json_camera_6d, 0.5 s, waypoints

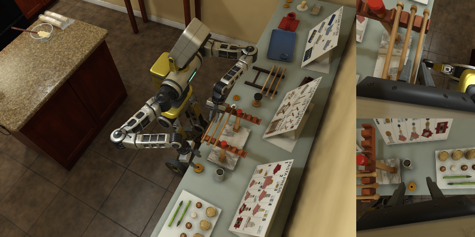R 99 224 1400, 52 57 64, -33 82 -47, 55. L 204 6 1549, -11 81 57, -88 -35 32, 23. Base. Camera 1572, -10 -53 -84
{"right": {"position": [0.099, 0.224, 1.400], "rotation": [0.790, -0.030, -0.613, -0.333, 0.818, -0.469], "gripper": 0.055}, "left": {"position": [0.204, 0.006, 1.549], "rotation": [-0.462, 0.469, -0.753, -0.880, -0.350, 0.322], "gripper": 0.023}, "base": [0.000, 0.000, 0.000]}

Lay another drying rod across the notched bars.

{"right": {"position": [0.099, 0.224, 1.400], "rotation": [0.790, -0.030, -0.613, -0.333, 0.818, -0.469], "gripper": 0.055}, "left": {"position": [0.259, -0.073, 1.544], "rotation": [-0.153, 0.578, -0.801, -0.988, -0.095, 0.120], "gripper": 0.023}, "base": [0.000, 0.000, 0.000]}
